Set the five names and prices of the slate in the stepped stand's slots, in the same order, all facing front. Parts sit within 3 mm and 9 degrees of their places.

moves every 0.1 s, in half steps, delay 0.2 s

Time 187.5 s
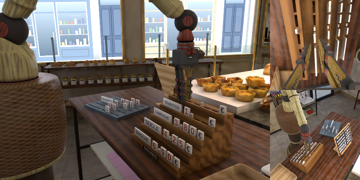C515 R544569469501600500413500451021e460434471

R443500604502494500500
R441502601502494500500
R439500599502494500500
R441500601502494500500
R441508601502494500500
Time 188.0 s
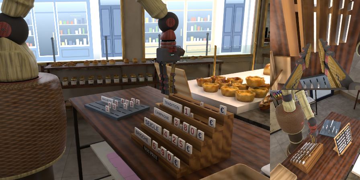C515 R530570494501600500415500447021e453428483

R443516602500494502500
R445524600500494502500
R446532598502494500500
R444534598502492500500
R444532598502492500500
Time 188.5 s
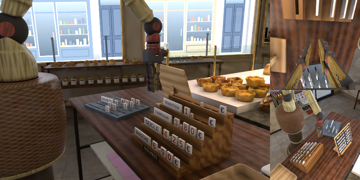C515 R516575520500600499418500443021e448428496

R444530598502494500500
R446532596502494500500
R446532596502494500500
R446532596502494500500
R448532596502494500500
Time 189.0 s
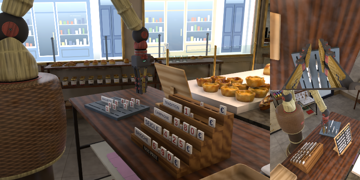C515 R503584544500600499422500438021e445433511

R448530596502494500500
R446532596502494500500
R446532596502494500500
R446532594502494500500
R448532594504494500500
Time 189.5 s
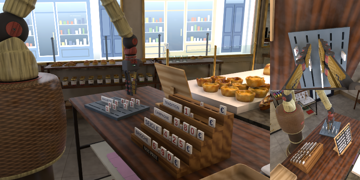C515 R489593569501600499425500434021e441440527

R452530590
R455532580502496502500
R467526559
R479518536
R491506513
